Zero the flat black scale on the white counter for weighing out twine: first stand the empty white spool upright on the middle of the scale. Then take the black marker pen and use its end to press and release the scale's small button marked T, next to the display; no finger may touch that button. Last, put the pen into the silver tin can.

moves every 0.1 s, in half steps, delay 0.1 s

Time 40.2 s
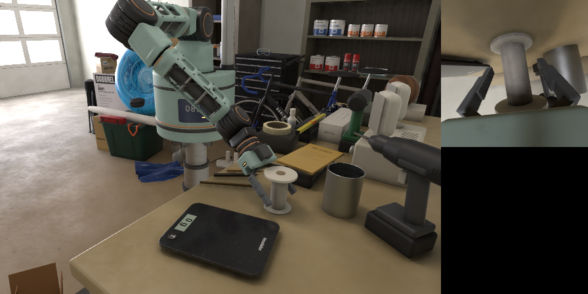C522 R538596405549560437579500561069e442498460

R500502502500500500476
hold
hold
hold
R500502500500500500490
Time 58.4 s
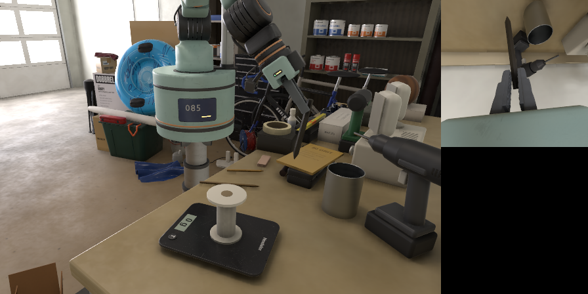C522 R552543396557580481529502596010e492439477

R610502547504454504500
R606514544504458504500
R587536537502466502500e556536494
R565550529500476502500e543538489
R538556519e527532490
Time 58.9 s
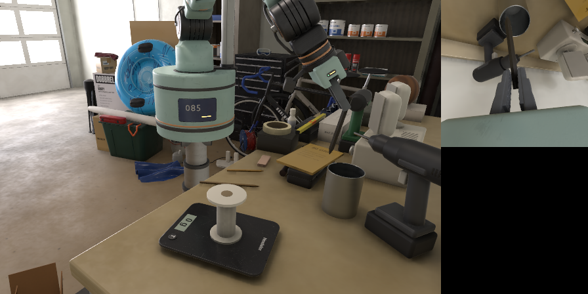C522 R573545405558582501499500600010e503447475

R517550509500494500500
R504534504
hold
hold
hold
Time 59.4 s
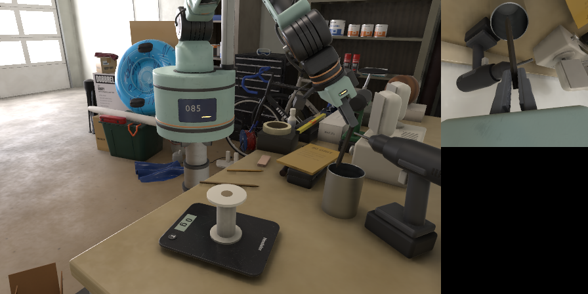C522 R577553407557582503495500600010e505452473

R500522502
R500546502
R500574502
R500590502
R500596502
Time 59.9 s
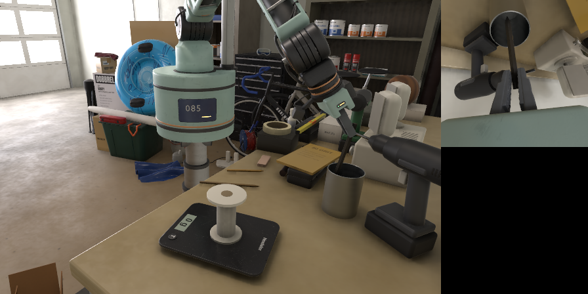C522 R577563407557582503495500600010e505457470

R500596502
R500586502
R498574502
R498556502
R498542502e510516497
